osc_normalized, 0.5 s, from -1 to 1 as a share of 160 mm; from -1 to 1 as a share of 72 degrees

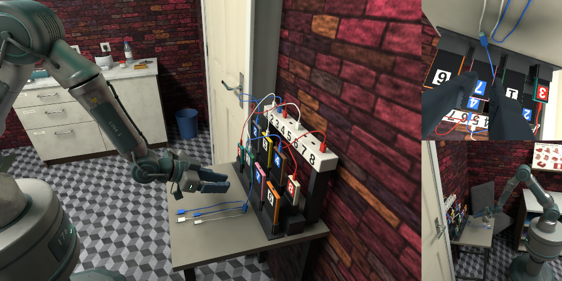R 693 -44 861, 88 5 -47, -5 100 2, 23. Base. Camera 559 -602 1360, 15 84 -52, 97 -22 -6

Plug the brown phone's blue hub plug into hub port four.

[0.153, -0.071, -0.260, -0.175, 0.225, 0.195, 0.49, 0.000, 0.000, 0.000]
